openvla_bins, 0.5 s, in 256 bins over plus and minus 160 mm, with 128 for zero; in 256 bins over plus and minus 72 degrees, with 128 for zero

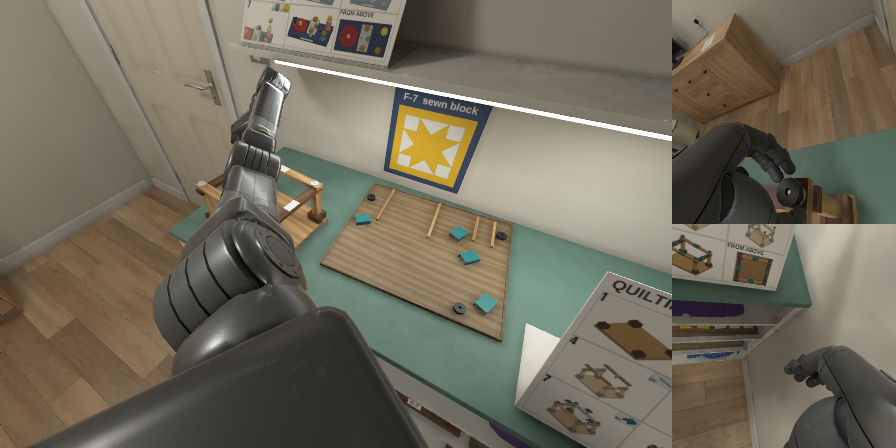R 431 487 102, -24 73 64, 92 -4 39, 96, tips 15 -12 123, 21 106 124, 4 106 125, -13 107 122, -28 104 102. L -260 -233 849, 0 69 72, 99 8 -8, 32, tips 15 -23 125, 24 -70 125, 6 -71 126, -10 -40 65, -22 -39 59. Base. Head 62 46. Camera 618, 0 -69 -72

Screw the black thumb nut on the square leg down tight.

128 128 128 128 128 128 255 128 128 128 128 128 128 128 128 128 128 128 128 128 128 128 129 127 128 128 129 129 57 128 123 128 128 131 128 128 133 128 128 128 128 128 128 128 128 128 128 128 128
